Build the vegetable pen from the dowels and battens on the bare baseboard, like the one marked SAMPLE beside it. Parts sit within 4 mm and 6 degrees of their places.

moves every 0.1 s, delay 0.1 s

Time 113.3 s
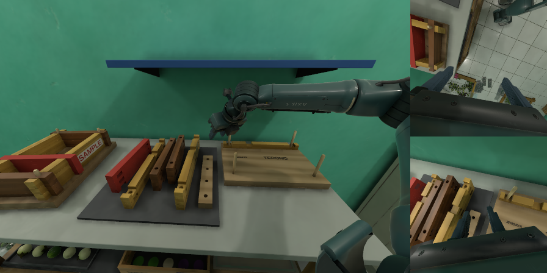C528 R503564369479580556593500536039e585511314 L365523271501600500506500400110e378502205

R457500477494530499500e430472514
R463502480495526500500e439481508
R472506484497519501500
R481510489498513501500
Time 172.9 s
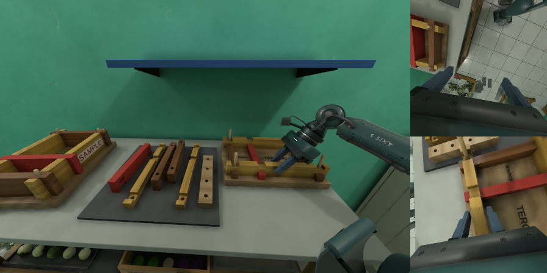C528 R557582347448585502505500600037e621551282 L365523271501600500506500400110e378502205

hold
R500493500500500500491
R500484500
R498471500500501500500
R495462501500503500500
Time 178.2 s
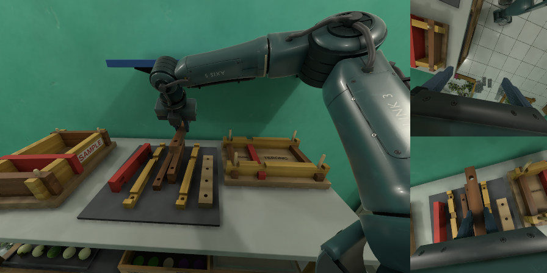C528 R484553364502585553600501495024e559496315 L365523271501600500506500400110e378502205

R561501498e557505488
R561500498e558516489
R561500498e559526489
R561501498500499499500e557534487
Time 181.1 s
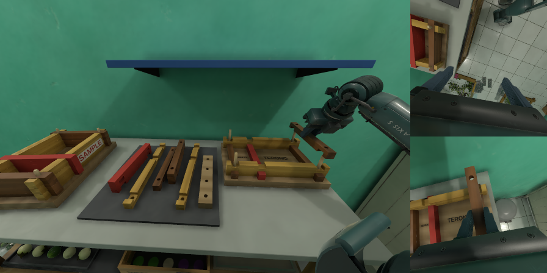C528 R595563372503584554600499496024e621553282 L365523271501600500506500400110e378502205

R501509500
R500508499
R499508500
R499508500
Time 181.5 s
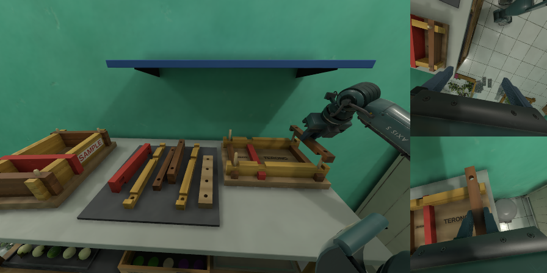C528 R595567372503584554600499496024e621554281 L365523271501600500506500400110e378502205

R500506500
hold
hold
hold
R500504499
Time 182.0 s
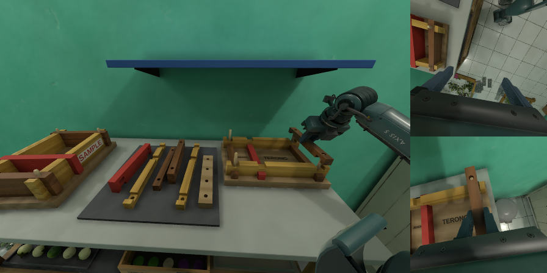C528 R595569372503584553600499496024e621555280 L365523271501600500506500400110e378502205

R500508499
R500513500
R500516500
R500517500
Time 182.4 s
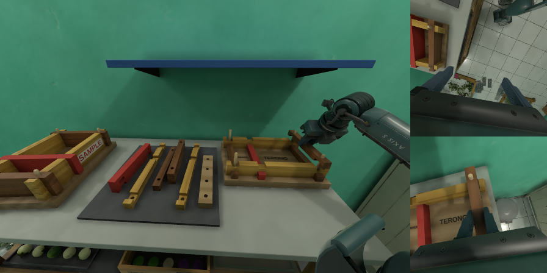C528 R595574371503584553600499496024e622556278 L365523271501600500506500400110e378502205

R500516500e500508496
R500514500
R500510500
R500505499
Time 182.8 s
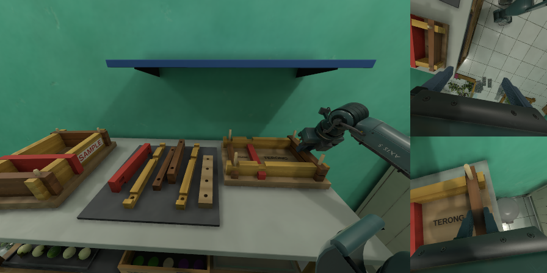C528 R595580371503584553600499496024e622559277 L365523271501600500506500400110e378502205

hold
hold
hold
R500501500500500500513
hold
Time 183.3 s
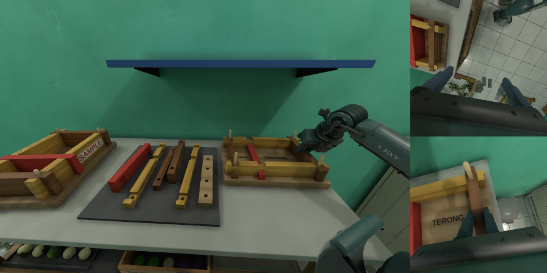C528 R595580371503584554600499496024e622559277 L365523271501600500506500400110e378502205

hold
hold
R500497500
R500491500
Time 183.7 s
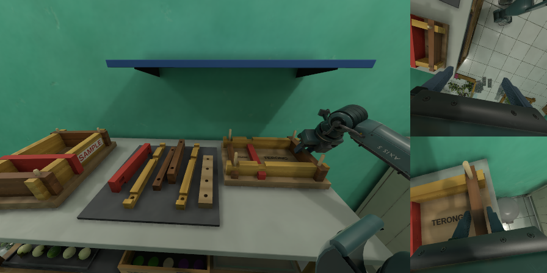C528 R595580371503584554600499496037e622559277 L365523271501600500506500400110e378502205

R499480500
R498467500
R491462500
R480465499
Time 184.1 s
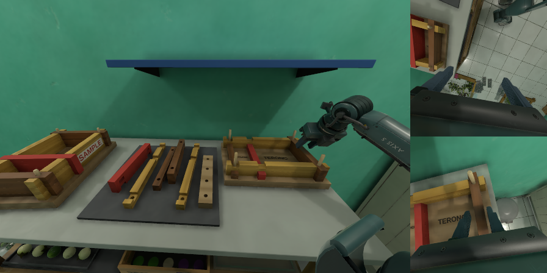C528 R594570371503584554600499496037e621553280 L365523271501600500506500400110e378502205

R467475498501501500500
R454486497
R445494497
R441499497501501500500
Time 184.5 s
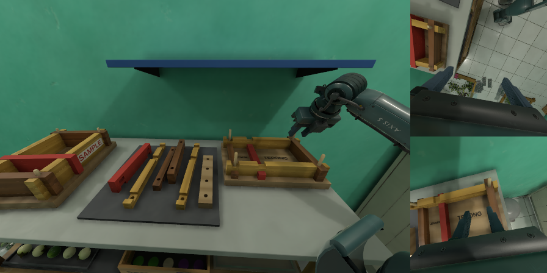C528 R578560370503584555600499495037e619543288 L365523271501600500506500400110e378502205

R441500497e484463523
R441500497501501500500e479459525
R441498497e473462528
R439501497501501500500e466464530
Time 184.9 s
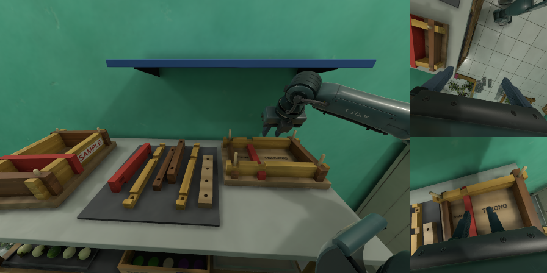C528 R551560369504583556600499494037e609526300 L365523271501600500506500400110e378502205

R440500497e461464528
R440499497501501501500e456467526
R440498497501501501500e452472525
R440500497e449477523
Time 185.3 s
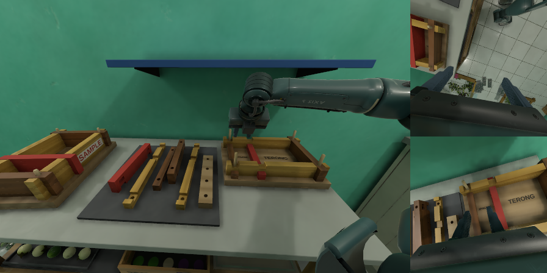C528 R524560367505582557600499492037e590511312 L365523271501600500506500400110e378502205

R440500497501500500500e446481520
R440499497502501500500e444485516
R440499497e442488512
R440499497
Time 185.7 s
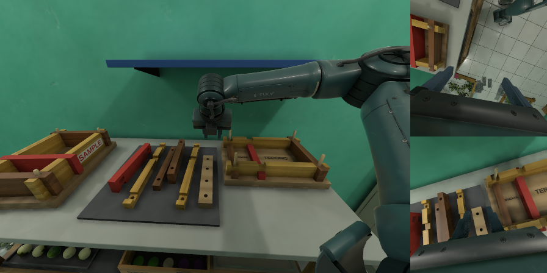C528 R498560366506581558600499491037e564504319 L365523271501600500506500400110e378502205

R440499497501500500500
R440500497502501500500
R440500497
R439499497501500501500
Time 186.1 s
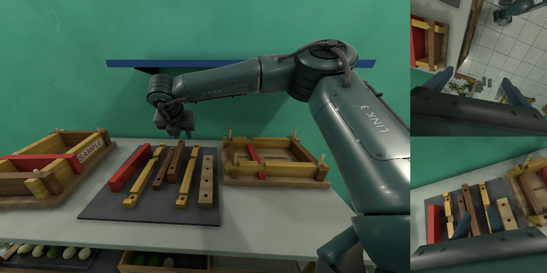C528 R471560364507581559599499490037e538505320 L365523271501600500506500400110e378502205

R440499497501500501500
R440500497502501500500
R443504498
R449511498
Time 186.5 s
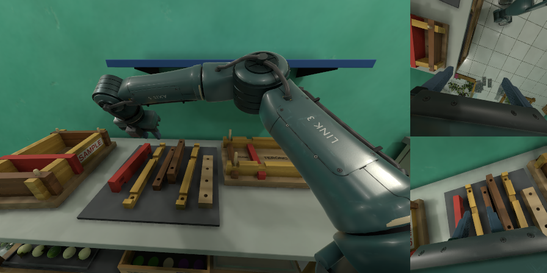C528 R441561362508580560599499488037e511512314 L365523271501600500506500400110e379502205

R461520499501500501500
R475529500
R487529502
R495522502
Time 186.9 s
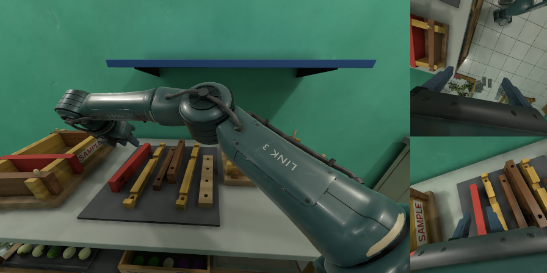C528 R430571361507580560599500488037e498523308 L365523271501600500506500400110e379502205

R499512501
R500505500
hold
hold
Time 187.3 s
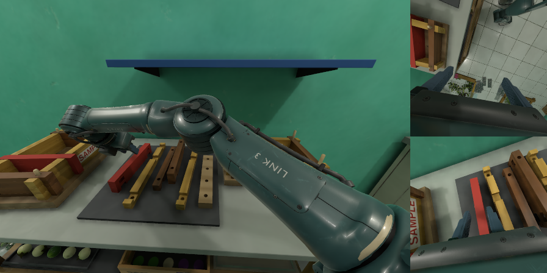C528 R429575362507579560599500488037e497525308 L365523271501600500506500400110e378502205

hold
R500505500
R500511500
R500518500
R500522501
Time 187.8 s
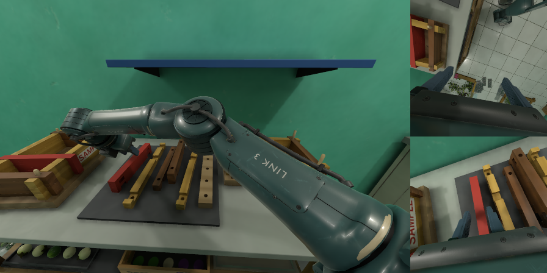C528 R429579362507579560599500488037e497527309 L365523271501600500506500400110e378502205

R500520501501500500500
R500514500501500500464
R500507499
hold
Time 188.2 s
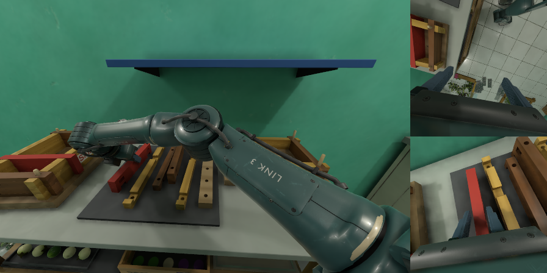C528 R429586362507579561599500488024e497530310 L365523271501600500506500400110e378502205

hold
R500499500
R500494500
R500486500
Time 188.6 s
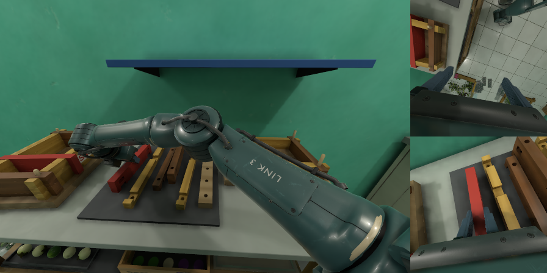C528 R429586362507579561599500488024e497529309 L365523271501600500506500400110e378502205

R501474500
R502462500
R508455500
R516454501e517469502
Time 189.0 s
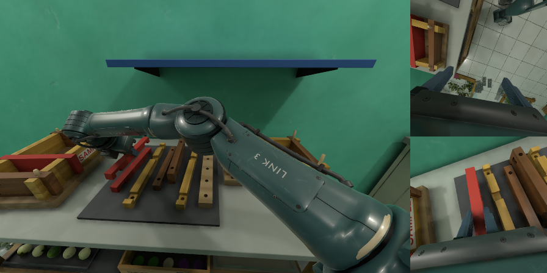C528 R429573362507579561599501488024e499521309 L365523271501600500506500400110e378502205

R529463503
R541475504500499500500
R551488504
R557496505499499499500
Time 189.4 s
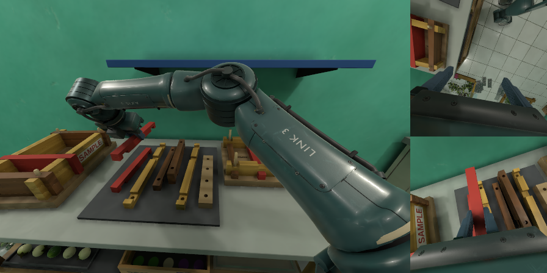C528 R447559363506579562599501489024e517508315 L365523271501600500506500400110e378502205

R559500505499499499500
R560500505
R560501505500499500500e559491505
R560501505
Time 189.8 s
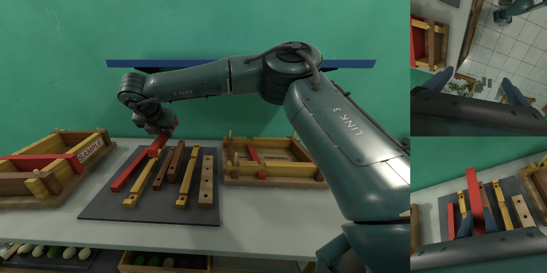C528 R469558365505579561600501491024e544503320 L365523271501600500506500400110e378502205

R559501505500499500500
R559501505
R559501505499499499500
R559500505499499499500e556510486
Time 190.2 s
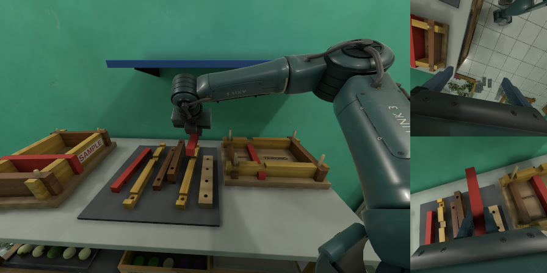C528 R496559367504579562600501493024e570506318 L365523271501600500506500400110e378502205

R559500505500499500500e555513482
R559500504500499500500e554518480
R559500505
R557501505500499499500
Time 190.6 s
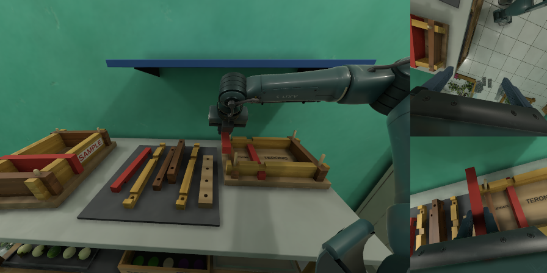C528 R525558370503579561600501495024e594513309 L365523271501600500506500400110e378502205

R551507504
R544514503500499500500
R532523503
R520529502
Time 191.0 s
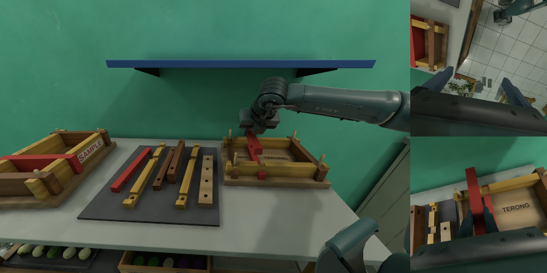C528 R544564372502579562600500497024e609527301 L365523271501600500506500400110e378502205

R509525501
R503517500e503510499
R500508500e501507501
R500502500
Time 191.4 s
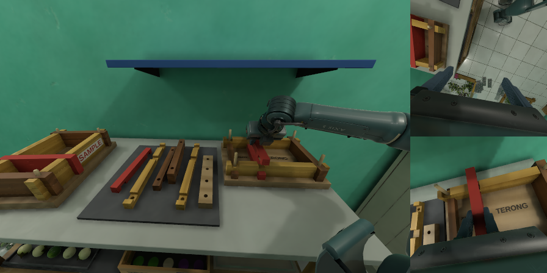C528 R547572372502579561600500496024e611532300 L365523271501600500506500400110e378502205

hold
hold
hold
R500501501
R500503501
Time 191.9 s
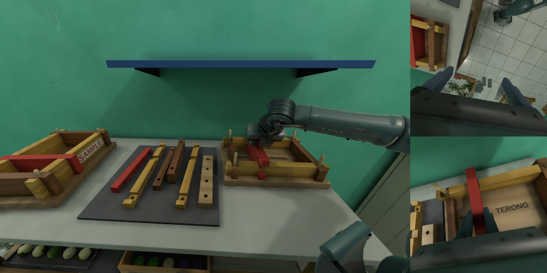C528 R547573372502579562600500496024e611532300 L365523271501600500506500400110e378502205

R500506500
R500508500
R500512500
R500514500
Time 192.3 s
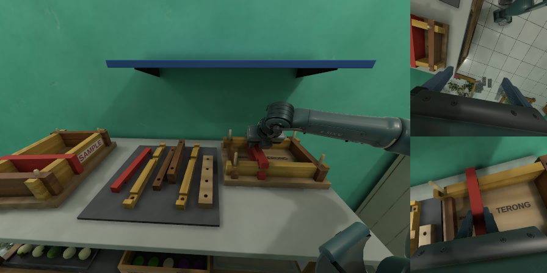C528 R547576372502579562600500496024e611533300 L365523271501600500506500400110e378502205

R500513500
R500511500
R500506499
R500502499
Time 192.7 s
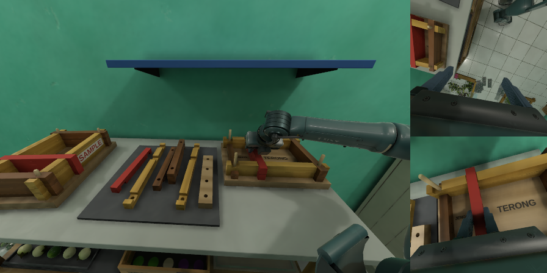C528 R547581372502579562600500496024e611534300 L365523271501600500506500400110e378502205

R500501500500500500500
hold
hold
R500501500500500500513
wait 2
